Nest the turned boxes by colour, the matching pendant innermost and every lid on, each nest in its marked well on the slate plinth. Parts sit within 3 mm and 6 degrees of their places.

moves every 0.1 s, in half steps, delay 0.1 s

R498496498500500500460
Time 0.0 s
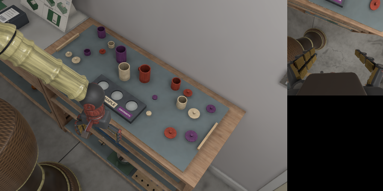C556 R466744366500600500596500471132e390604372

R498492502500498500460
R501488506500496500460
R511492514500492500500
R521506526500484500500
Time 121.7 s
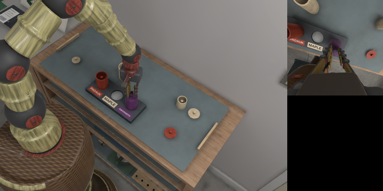C556 R495770436500600500596500471020e451612400

hold
R498486498
R498474498
R503464493
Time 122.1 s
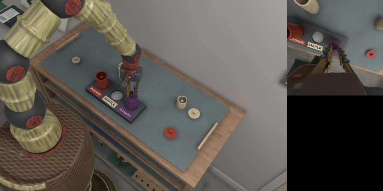C556 R495767436501600500596500471020e450611399

R511464486
R530478474
R548494462
R566512451
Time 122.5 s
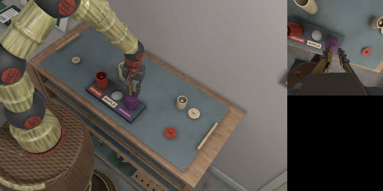C556 R501763431500600500596500471020e451609396

R576520441
R579526436
R581528436
R579532436
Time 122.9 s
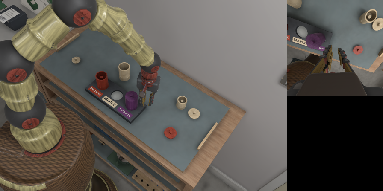C556 R520770417500600501596501471020e463615392

R578536438
R574540439
R572542441
R562538449
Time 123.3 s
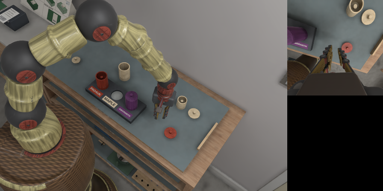C556 R536779405499600500596501471020e476623387

R551532460
R535526471
R523524479
R512518488
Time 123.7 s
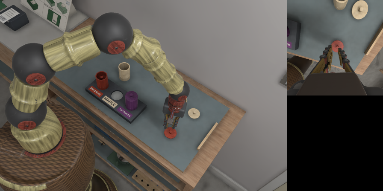C556 R543785399500600500596500471020e483629385

R507510493
R501504496
hold
hold
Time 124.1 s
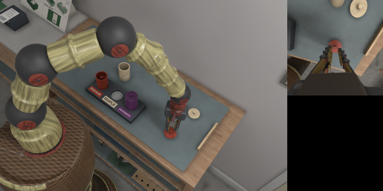C556 R544786399501600500596499471020e485631385

hold
hold
R498510498
R498524498
R496534499
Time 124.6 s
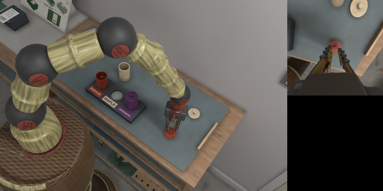C556 R543790399500600500596500471020e486633385

R498530500502500500480
R498520500
R498508498
hold
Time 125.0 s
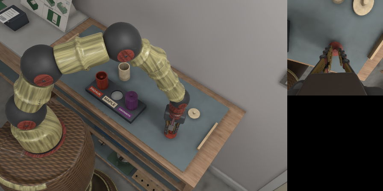C556 R544794399500600501596500471019e488636385

hold
hold
R498498498
hold
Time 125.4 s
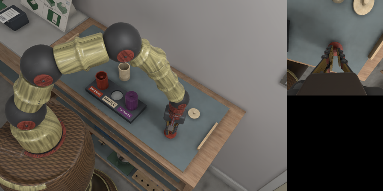C556 R544794399500600501596500471012e488637385

hold
R496484501
R491470504
R475452517
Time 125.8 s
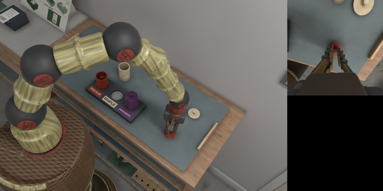C556 R543791399500600501596500471011e487635385

R455440531
R439430544
R429428552
R423428555
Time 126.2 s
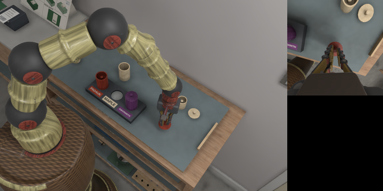C556 R530777409501600500596499471011e475623389

R421430558
R421434558500500502500
R420440560
R416444563
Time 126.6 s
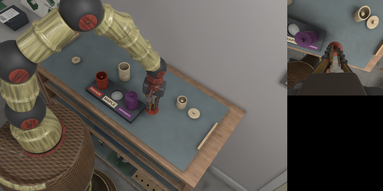C556 R516766420501600500596499471011e460613392

R413448566
R409462566
R407476569
R407488569
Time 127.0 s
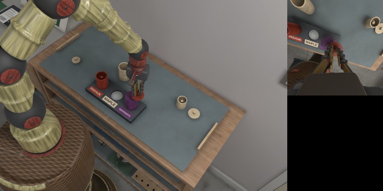C556 R498758434501600500596499471011e446606395

R406490571
R404492571
R404490571
R405492569
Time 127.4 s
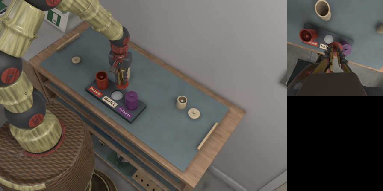C556 R477757451501600500596499471011e437605400

R407492569
R416494563
R429494554
R445498541
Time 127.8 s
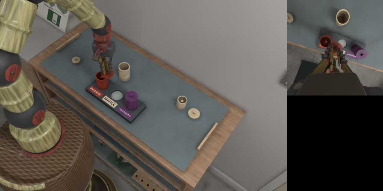C556 R461756464501600500596499471011e430605405

R461502530
R475506517
R487506509
hold
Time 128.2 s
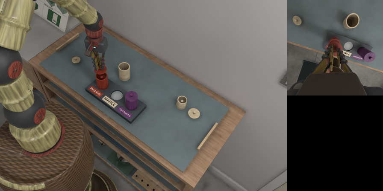C556 R456757467500600500596500471011e428606408

R500498500
R500498498
hold
hold
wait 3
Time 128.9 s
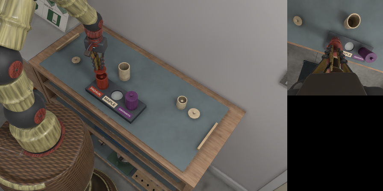C556 R456758468500600500596500471011e428606408

R503496495
hold
hold
hold
R500516498
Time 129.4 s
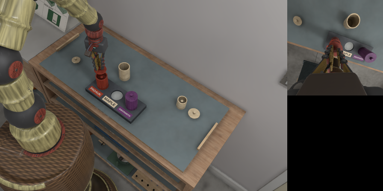C556 R456757467500600501596500471011e428606408

R502532498
R502544498
R502538500
R500528498
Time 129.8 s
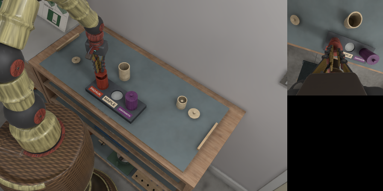C556 R456765467500600500596500471011e431610413

R499516496
R499510496
R499508496
R499512496
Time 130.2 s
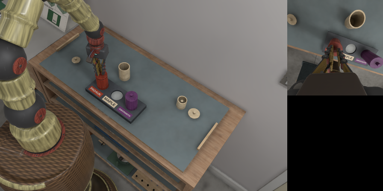C556 R456768468500600501596500471011e431611415

R499516496
hold
hold
hold
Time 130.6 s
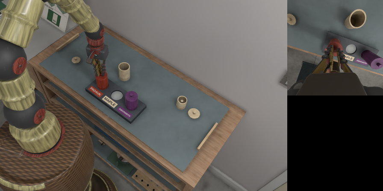C556 R456769468500600501596500471011e432612416

R499504496500500500510
R499500496500500500509
hold
hold
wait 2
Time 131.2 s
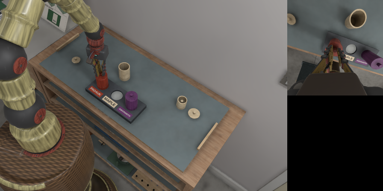C556 R456770467500600500596500471020e432612416

R502494498
hold
hold
R500498498
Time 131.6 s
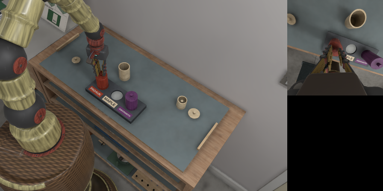C556 R456769467500600501596500471020e432612416

hold
R500496498
R500486498
R500474498
R494466503
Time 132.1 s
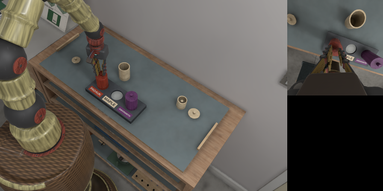C556 R456766468500600501596500471020e431611414

R486466511
R471480530
R456498547
R443514564
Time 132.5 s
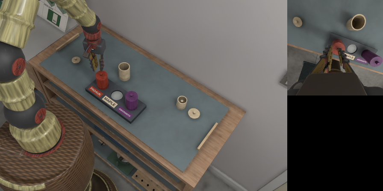C556 R451764473501600500596500471020e428610415

R433520574
R429526575
R427528575
R428530573
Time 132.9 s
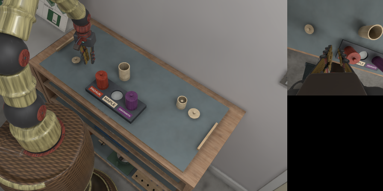C556 R436769490501600500596499471020e422616427

R430534572
R434538572
R436540571
R445538562
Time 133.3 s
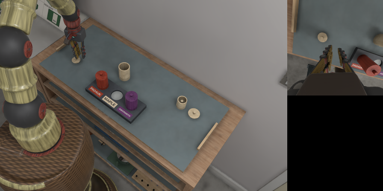C556 R420778507501600500596499471020e415626440

R454534549
R468528535
R478522523
R488516512
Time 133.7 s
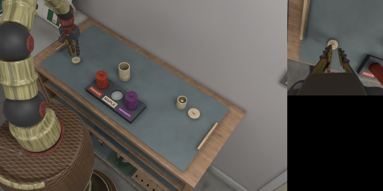C556 R414785514501600500596499471020e411633447

R495510507
R500504500
hold
hold
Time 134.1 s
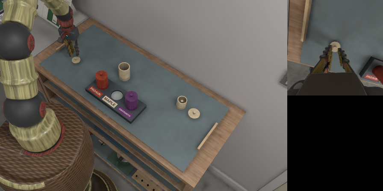C556 R413786515500600501596500471020e411635448

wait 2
R502512498
R502526498
R501534496
R500528498500500500480
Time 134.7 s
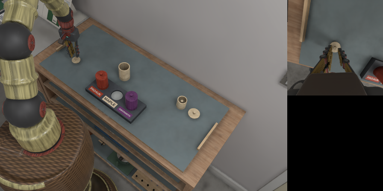C556 R413790515500600500596500471020e411638450

R499520496
R501512496
hold
hold
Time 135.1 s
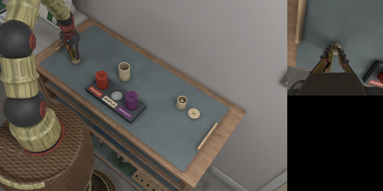C556 R413794515500600500596500471013e411640452

hold
hold
hold
hold
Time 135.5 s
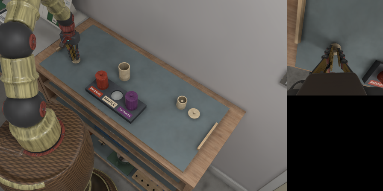C556 R413794515500600500596500471012e411641452

R503484495
R511472492
R529460482
R551456470
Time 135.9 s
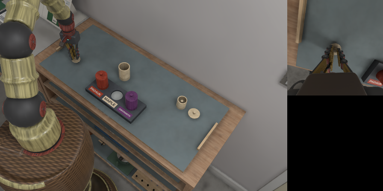C556 R416790514500600500596500471011e412637449

R574450461
R591450452
R598450449
R598452449
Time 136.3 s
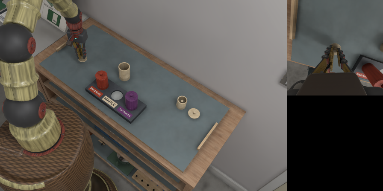C556 R433781505500600501596501471011e422628441

R596452451
R596452451
R600454448
R602458448
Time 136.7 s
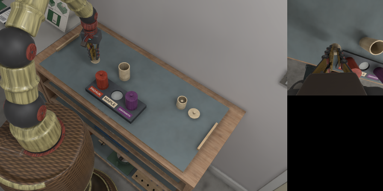C556 R450772496500600501596501471011e431621431

R604464446
R604470447
R606482445
R606492445
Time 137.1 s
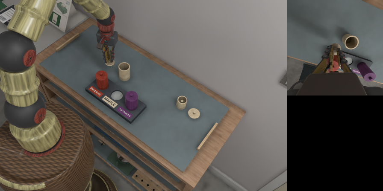C556 R474766484500600501596501471011e440617423

R606498445
R606498445
R606498445
R606498447
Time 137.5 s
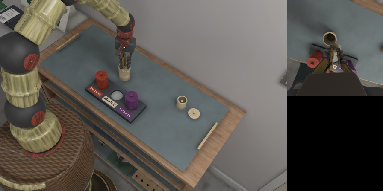C556 R493766474499600501596501471011e451618418

R606500445
R606502445
R606502447
R604504447
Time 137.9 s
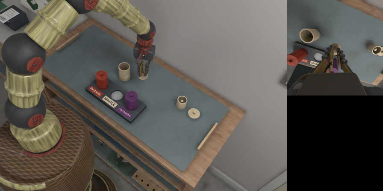C556 R515766463499600501596501471011e463622413

R604504446
R604502446
R604504446
R602504448
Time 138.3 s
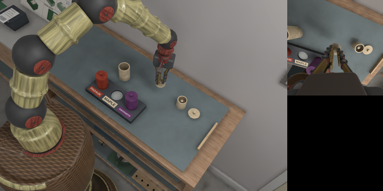C556 R537768451500600500596501471011e475627408

R591504452
R576504459
R557506469
R541508478
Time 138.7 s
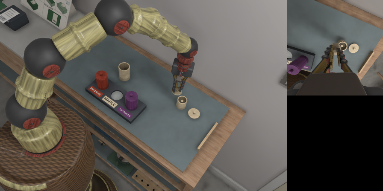C556 R556770441500600500596500471011e484633404

R526508487
R513506491
hold
hold
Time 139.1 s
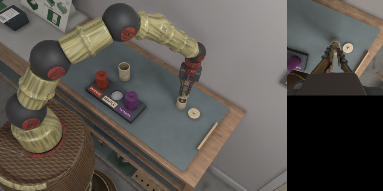C556 R561772439500600500596500471011e486636404

hold
hold
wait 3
R494496499
hold
